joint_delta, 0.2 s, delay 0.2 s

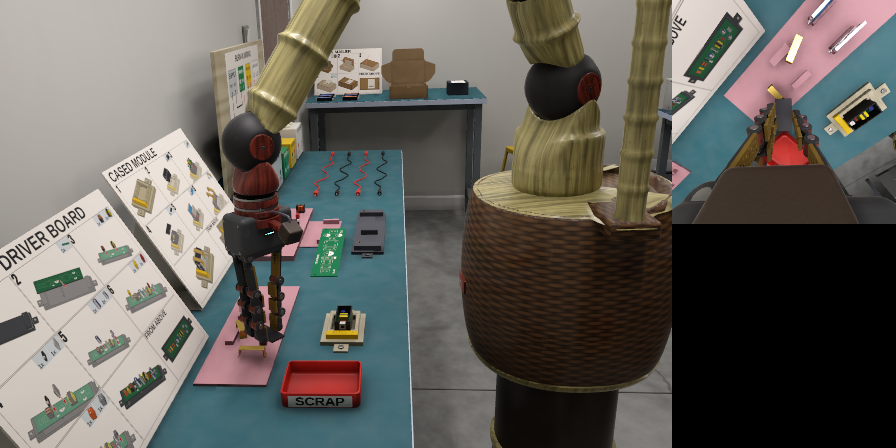R joints -30 26 32 86 0 36 75, 548 295 890, 1 0 -100, -70 -71 0, 25. Torso joints 261. Camera 394 1150 1339, 4 -94 -33, -100 -3 -4

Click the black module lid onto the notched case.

R517401547623504435776491
